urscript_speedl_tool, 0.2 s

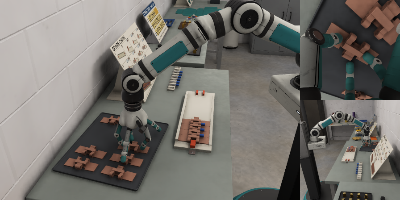R -68 681 866, -1 100 -5, -83 2 55, 54, tips 0 -35 147, 113 -37 129, 21 28 147, -21 29 146, -112 -36 129. Base. Camera 703, -1 50 87, 100 2 0

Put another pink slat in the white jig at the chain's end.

speedl(in_tool([0.000, 0.000, 0.000, 0.00, 0.00, 0.00]), a=5)
rq_move(179)
set_thumb([0.000, 0.025, 0.000])
set_index([0.000, 0.000, 0.000])
set_middle([-0.016, -0.022, 0.000])
set_ring([0.010, -0.016, 0.000])
set_little([0.000, 0.000, 0.000])
set_base([0.000, 0.000, 0.00])
